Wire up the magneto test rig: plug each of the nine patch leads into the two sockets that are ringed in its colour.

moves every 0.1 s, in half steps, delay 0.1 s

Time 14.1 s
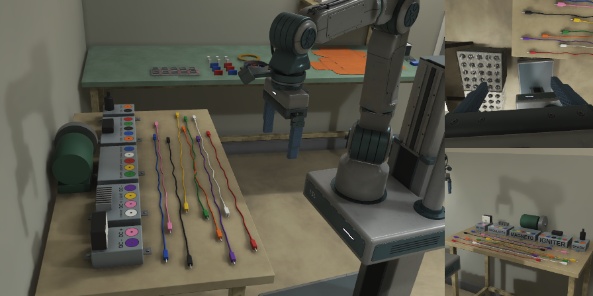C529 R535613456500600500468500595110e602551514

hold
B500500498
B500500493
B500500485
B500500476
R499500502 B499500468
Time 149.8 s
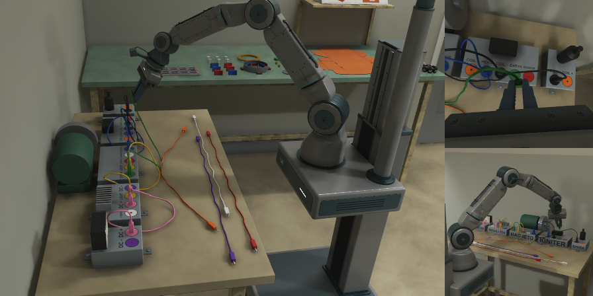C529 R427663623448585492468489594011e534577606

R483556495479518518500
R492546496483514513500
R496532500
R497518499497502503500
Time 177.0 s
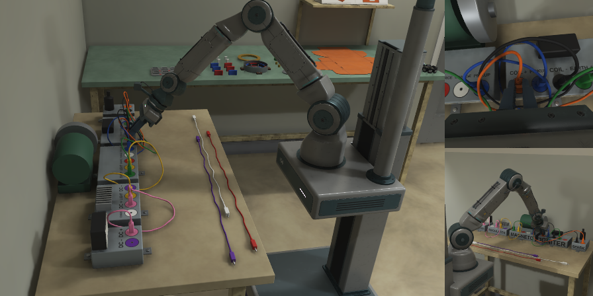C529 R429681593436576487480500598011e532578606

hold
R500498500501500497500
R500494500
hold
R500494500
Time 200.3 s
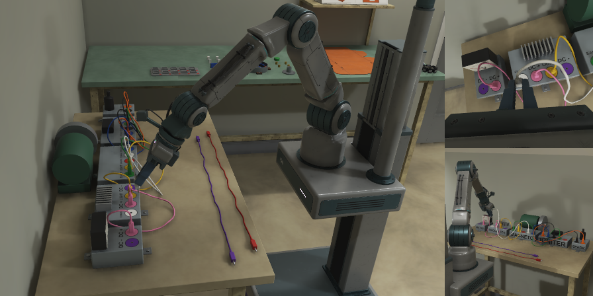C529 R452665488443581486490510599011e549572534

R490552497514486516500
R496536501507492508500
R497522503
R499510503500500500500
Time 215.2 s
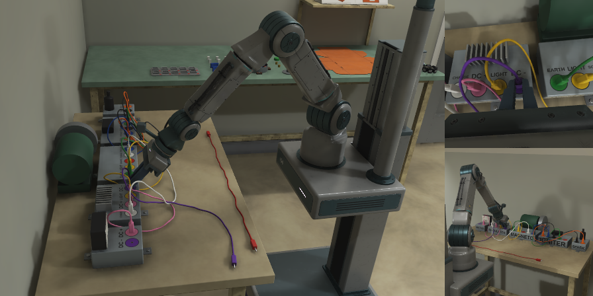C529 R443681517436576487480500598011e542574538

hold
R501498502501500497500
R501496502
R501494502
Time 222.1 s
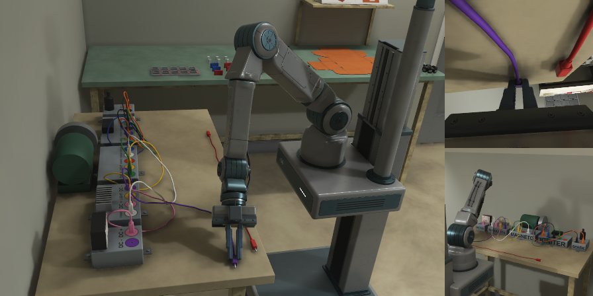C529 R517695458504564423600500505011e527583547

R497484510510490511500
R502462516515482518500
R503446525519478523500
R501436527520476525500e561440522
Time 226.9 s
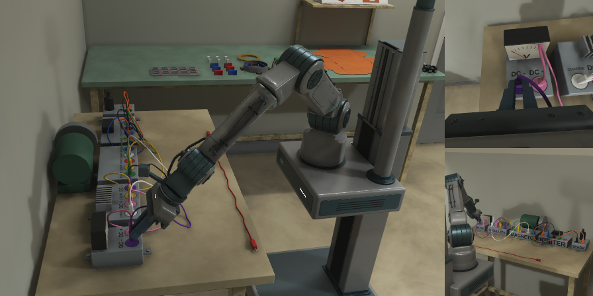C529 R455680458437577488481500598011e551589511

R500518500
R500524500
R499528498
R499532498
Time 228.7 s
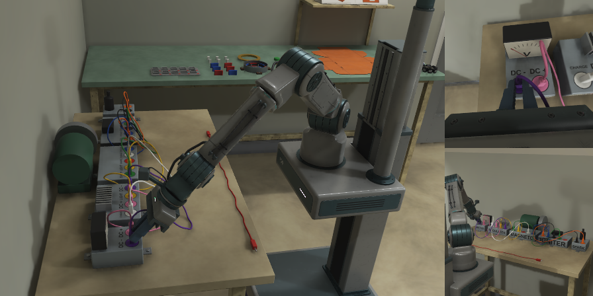C529 R455681458438577488481500598011e551590511

R500496500500500500510
R500496500500500500508
hold
hold
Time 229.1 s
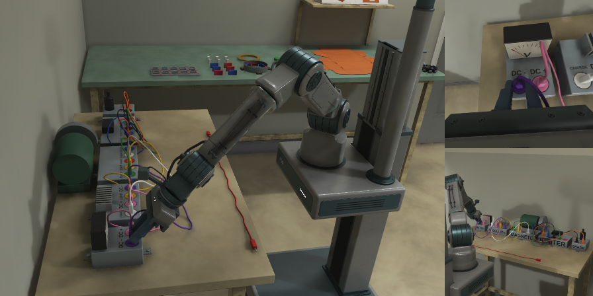C529 R455680457438577488481500598019e551590511

R505496502497502497500
R511488502495508491500
R521472505490514484500
R534456507485518478500
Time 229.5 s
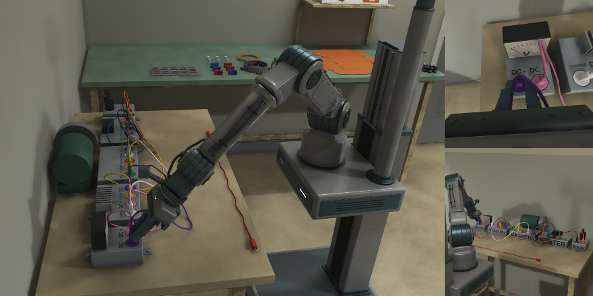C529 R456679458440579488485503599019e550587513

R544444509481522473500
R546436509481524471500
R547436511481524471500
R550440514481524471500
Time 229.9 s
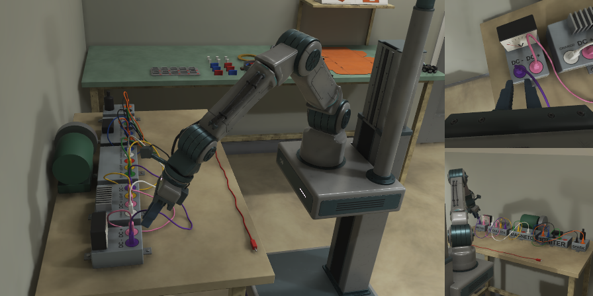C529 R465667459454588486502517598019e551578524

R557452522481524471500
R565468525483524472500
R571484531483524472500
R576494532481522471500
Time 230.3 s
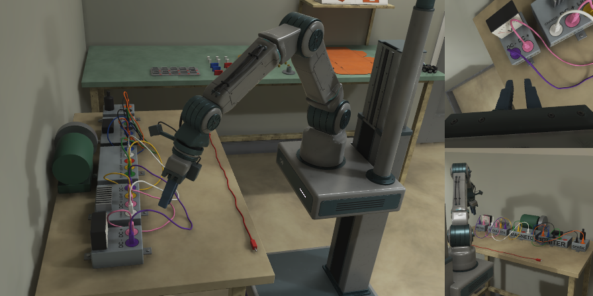C529 R477658464469593481524527593019e555569533

R574500534481522471500
R572502533481524473500
R574504532481524473500
R574504534483524470500
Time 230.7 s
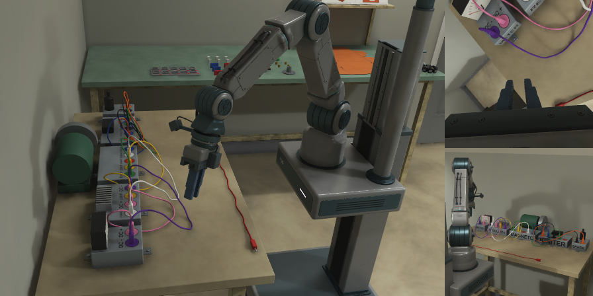C529 R493658471484594471545533583019e559562544

R574504534483522470500
R574504532481522471500
R574504532481524473500
R573504535481524473500
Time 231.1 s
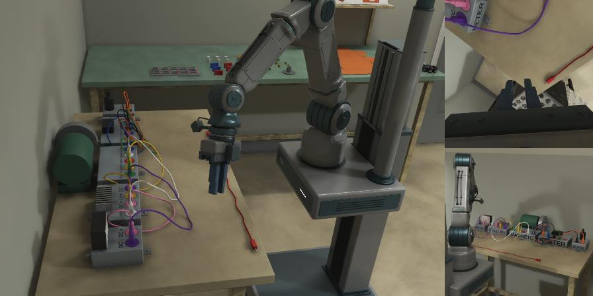C529 R508659478497592460564532570019e564557553

R573512531481522471500
R570526528481522471500
R558544519483524470500
R544560509483524472500
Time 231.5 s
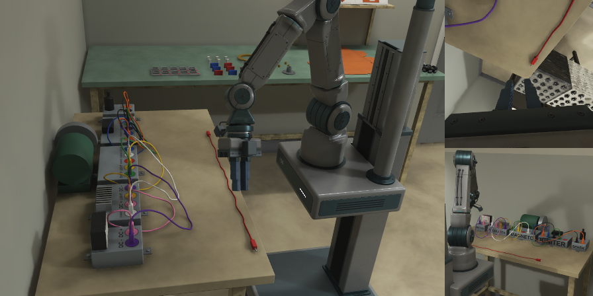C529 R523663484507585448580526554019e567555559

R529570498481524471500
R516574490481524471500
R507570489481524473500
R502558489481522473500
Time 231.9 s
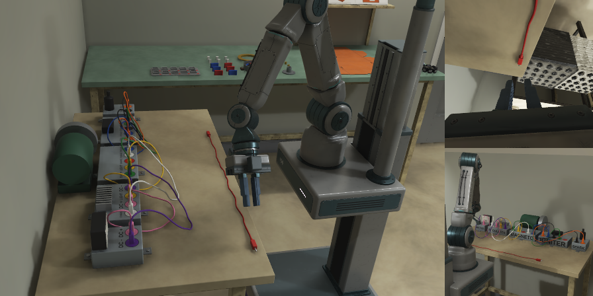C529 R528677483514576436592514536019e552561557

R502542493482520475500
R500528494486518480500
R499516496491512486500
hold
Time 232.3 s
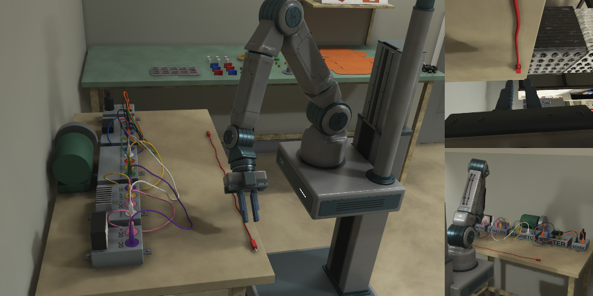C529 R528685482516566426598501522019e541568556

hold
hold
hold
R505516483500502500500
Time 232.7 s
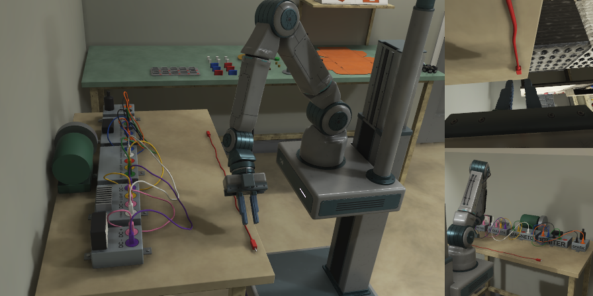C529 R528686482516564425598500521019e540568556

R509530467
R510536462500502500500
R506532470
R504524482
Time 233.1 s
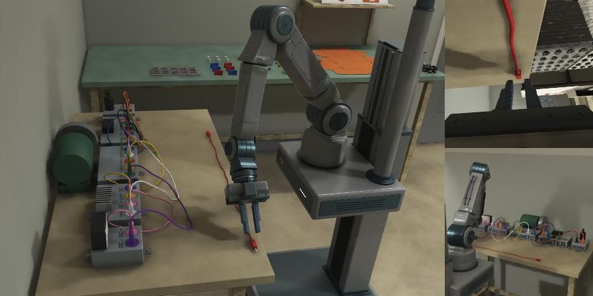C529 R530691476515564425598500520019e536573551

R502518489
R502510495
R501508497
R499506498
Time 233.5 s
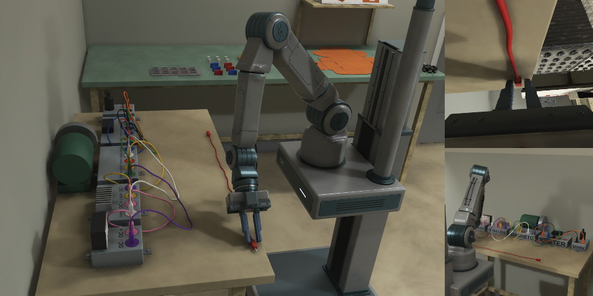C529 R530695474515564425598500520019e534576548

hold
R500502500
R500502500500500500481
hold
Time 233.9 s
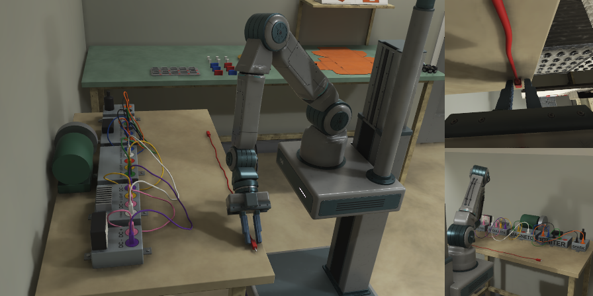C529 R530695473515564425598500520014e534576548

hold
hold
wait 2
R498488507505494507500
R497472514509488514500
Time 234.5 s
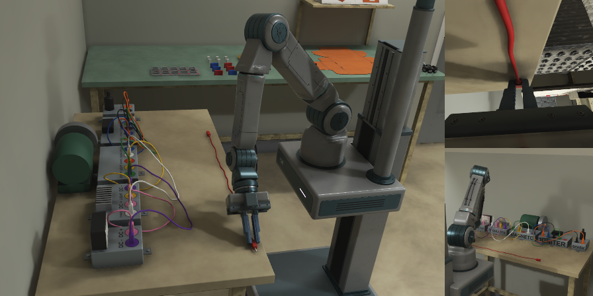C529 R530695474515565426598501521011e534575549

R494440525514482520500
R494418536518480525500
R494400541519478527500
R493396539519476527500
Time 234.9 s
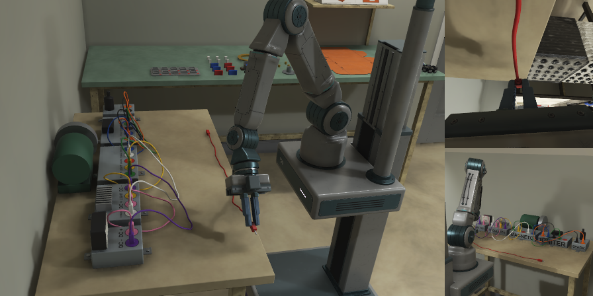C529 R529679480513575435592515535011e552562556

R485398540520476527500
R476404545520476527500
R457422556519476527500
R436444564519476527500
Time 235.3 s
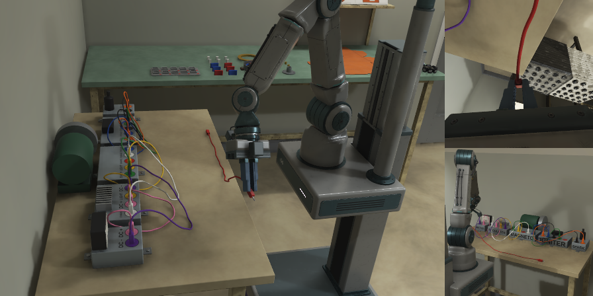C529 R524660490507585448581526553011e572553563

R420472568520476527500
R414490568521476528500
R410500569519476529500
R409500572519476529500
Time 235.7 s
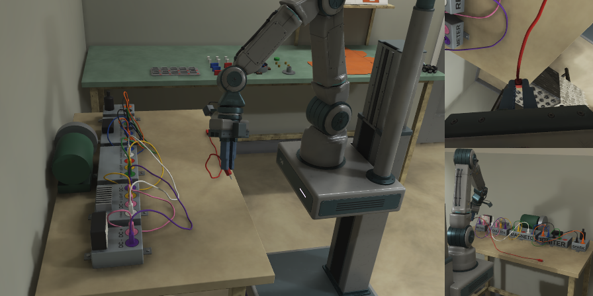C529 R506656504497592460564532569011e571553565

R410500569519476527500
R410500569519476527500
R410500569519476529500
R410500569519478529500
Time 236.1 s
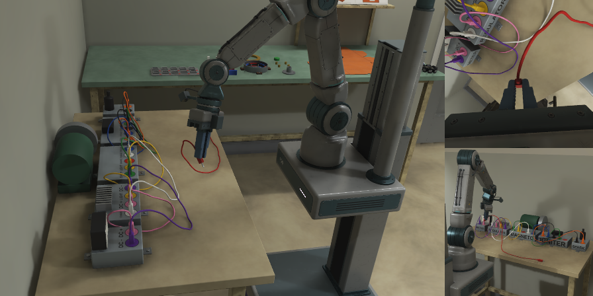C529 R488656518484594471544533583011e566554565

R410500567519478529500
R410500569519476529500
R411500571519476529500
R410498569519478529500
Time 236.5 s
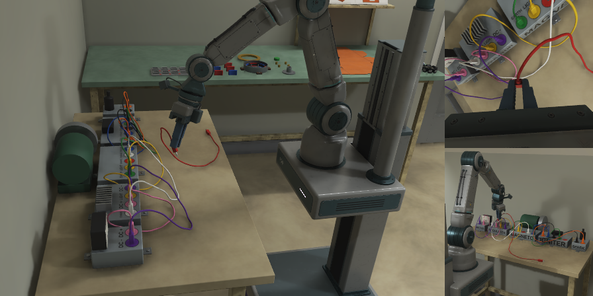C529 R469656532469593480523528593011e560556566

R410500569519478527500
R410500567519476527500
R412508567519476529500
R415518563519476529500
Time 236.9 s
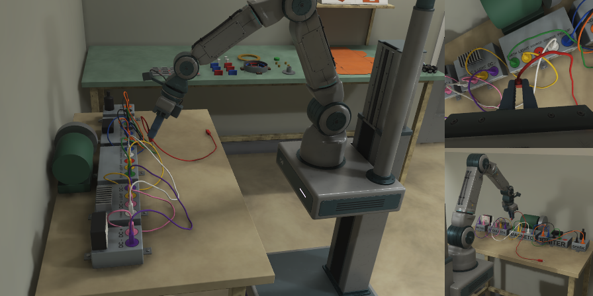C529 R450657547454588485502517598011e551560569

R425542551519478529500
R440566539519478527500
R462576518515480524500
R479568506511486517500
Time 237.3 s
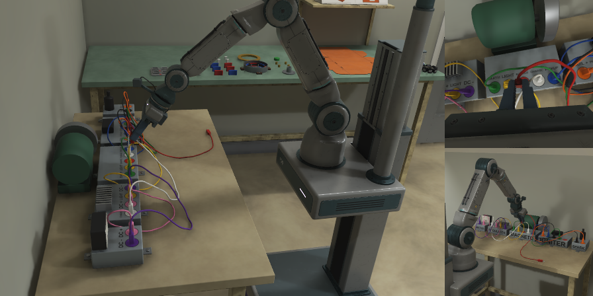C529 R438668555440579488484503599011e540566573

R492550501506492511500
R497532497
R500514500
R500504500
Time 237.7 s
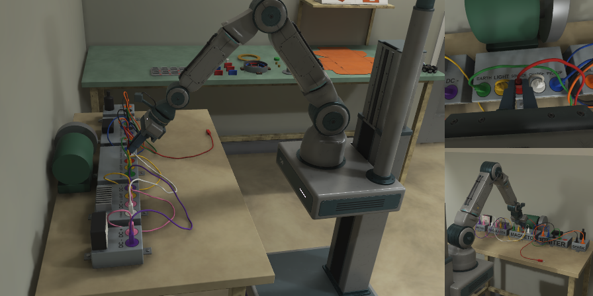C529 R436675555437577488481500598011e536569574

hold
hold
R500502500
R498506501
R498510501
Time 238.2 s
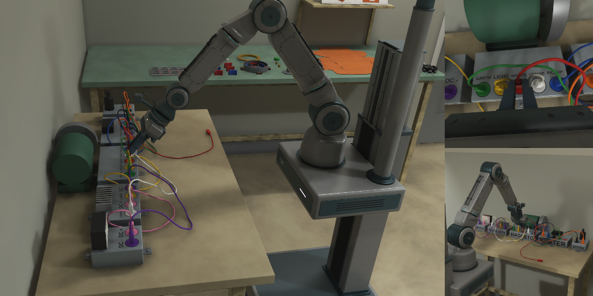C529 R436676555437577488481500598011e535569574

R499512498
R500512500
R500512500
R500512500
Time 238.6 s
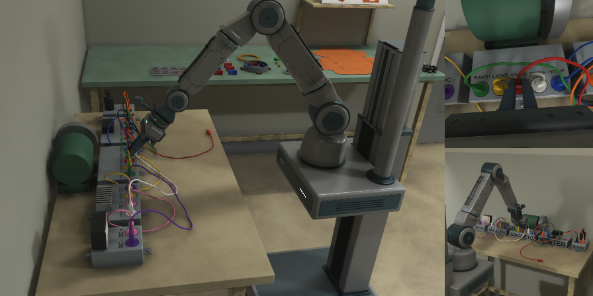C529 R436678555437577488481500598011e534570574

R500514500
R500518500
R500520500
R500520500
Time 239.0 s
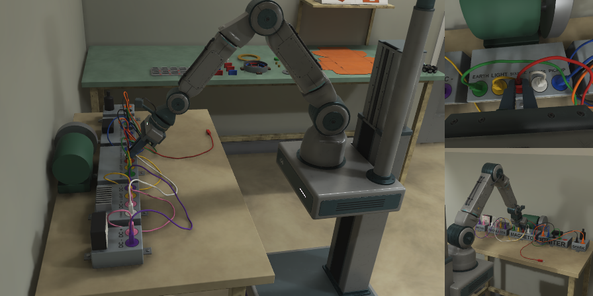C529 R436679555436576488481500598011e533571574

R498524501
R498528501
R498530501
R498530501
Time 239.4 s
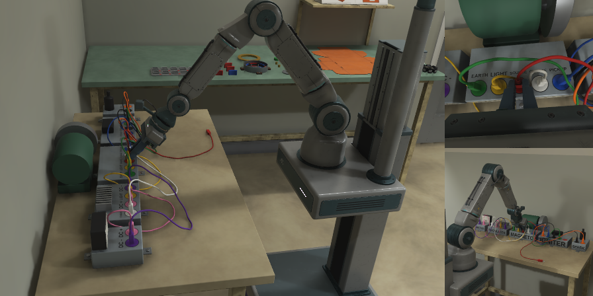C529 R436681555436576487481500598011e532572574

R500534500
R500538500
R498504501500500496500
hold
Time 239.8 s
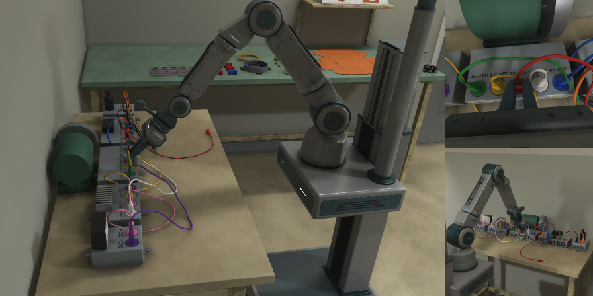C529 R436681555435575487481500598011e532572574

hold
hold
hold
hold
R500500500500502496500
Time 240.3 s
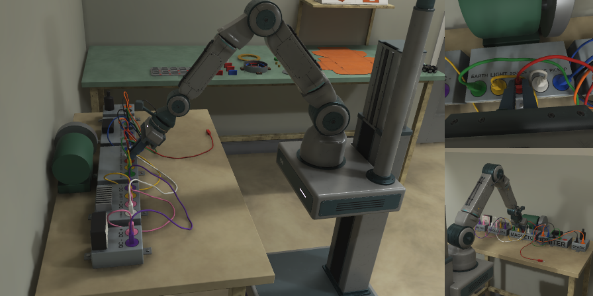C529 R436681555436576487481500598011e532572574

R500496500
hold
hold
R501496502500500500510
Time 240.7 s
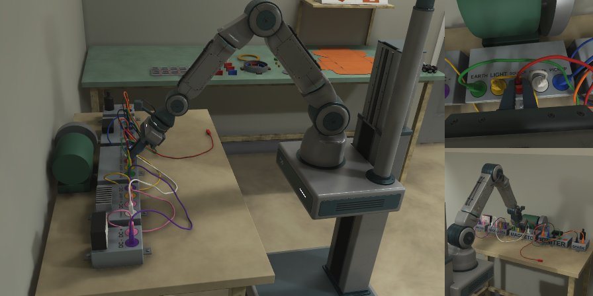C529 R436681555437577488481500598011e532572573

R501496502500500500508
R503496501499498498500
R507492502505494496500
R517480505512490493500
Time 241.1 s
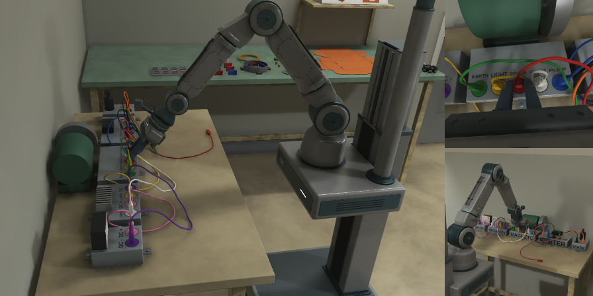C529 R437680555438578488480499598019e533571573

R531462503519484489500
R543444507524478485500
R548432510528476483500
R549428512528476483500
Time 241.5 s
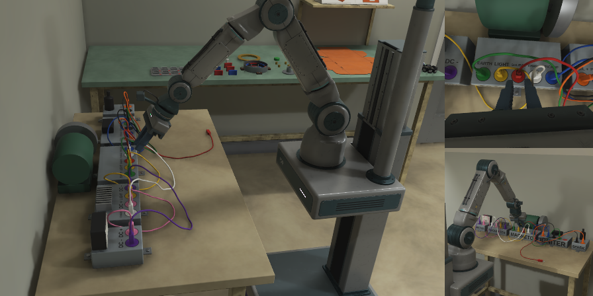C529 R444669556447584493465486593019e543564570

R551436522528476483500
R554450538528476483500
R555468552528476483500
R556484560527476481500
